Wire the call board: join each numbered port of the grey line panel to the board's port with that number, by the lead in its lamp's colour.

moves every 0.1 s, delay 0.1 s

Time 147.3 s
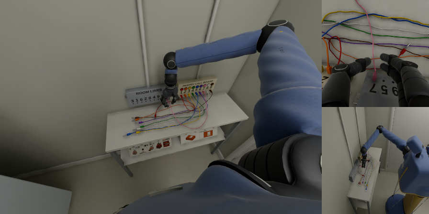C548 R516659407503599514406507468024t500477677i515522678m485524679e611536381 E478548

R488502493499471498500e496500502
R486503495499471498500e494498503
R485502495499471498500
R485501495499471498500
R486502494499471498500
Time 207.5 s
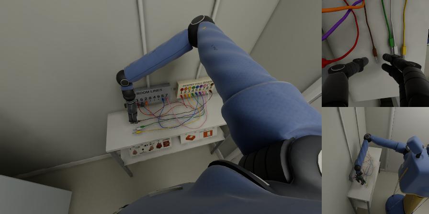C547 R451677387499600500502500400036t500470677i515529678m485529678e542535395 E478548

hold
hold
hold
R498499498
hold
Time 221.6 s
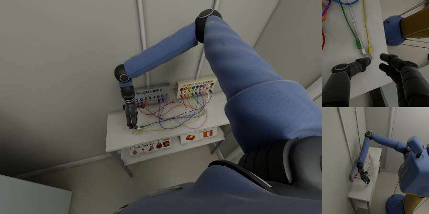C547 R454665363503597475501475403022t500477677i515521678m485521678e545531395 E478548

R492523493496484502500
R496512497498492501500
hold
R500499499
hold
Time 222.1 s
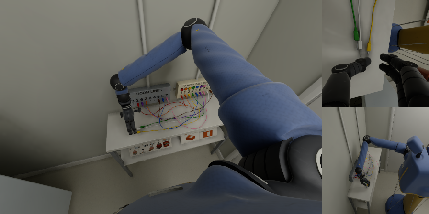C547 R451675360508595470525468409022t500477677i515521678m485521678e535537394 E478548

R500500499t500499500i500501500m500501500
R503508502
R506516504i500501500
R506518503501500500500
R503514501
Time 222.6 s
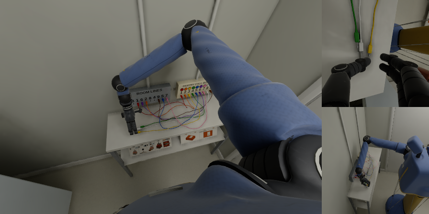C547 R452679361508595470525469408023t500476677i515522678m485522678e536539395 E478548

R501510499
R500508498
R500504496
R501501495
R502500492
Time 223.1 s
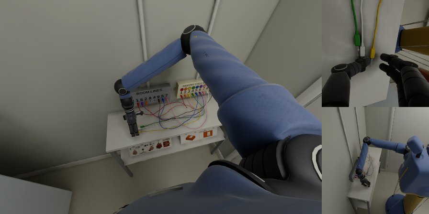C547 R453685361508595470525469408024t500476677i515522678m485522678e535543395 E478548

R503500489
R503499486
R503499485e501500501
R503499484
R504499483
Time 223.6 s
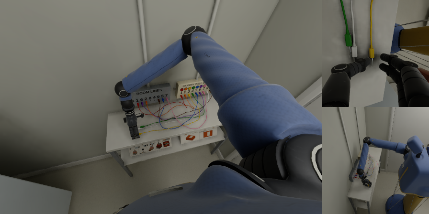C547 R454685356508595471525470408023t500476677i515522678m485522678e536544395 E478548

R504499483
R504499483
R504499484
R504497484
R502489491
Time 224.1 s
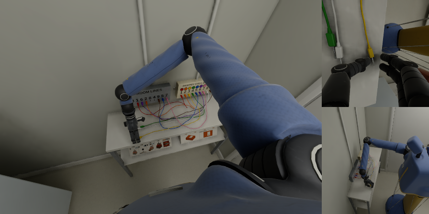C547 R457685348508595471525470408023t500476677i515522678m485522678e537544395 E478548

R500482499500499500500
R498483513504499501500e503482500
R497488523509500502500
R497493529511500503500
R497495531512500503500
